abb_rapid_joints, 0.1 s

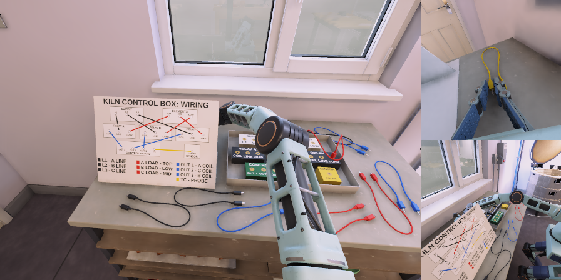R joints 1 74 30 47 39 51 -99, 731 362 24, 13 85 -50, 99 -16 -1, 17. Torso joints 241. Base. Camera 5 142 589, 77 6 -63, 8 -100 0
MoveAbsJ [0.9,73.8,29.8,47.5,38.5,51.3,-99.0], vmax, fine, tool0;
g_MoveTo 17.0;
Set_torso [241.5];
Set_base [0.0,0.0,0.0];

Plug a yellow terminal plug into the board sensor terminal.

MoveAbsJ [1.0,74.2,29.9,47.4,38.5,51.0,-99.4], vmax, fine, tool0;
Set_base [-0.2,-0.2,0.0];
